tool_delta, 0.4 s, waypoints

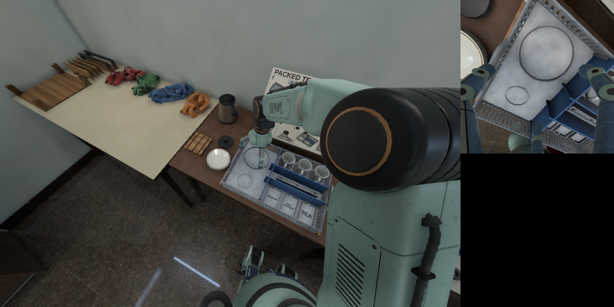R 118 579 377, 1 100 -1, 92 -2 -39, 130, tips 0 -73 147, 63 36 147, -63 36 147. Base. Head 28 58. Camera 698, 0 85 53, 100 0 0

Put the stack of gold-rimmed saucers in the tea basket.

R450349511501501492501t500501500i500500500m500500500
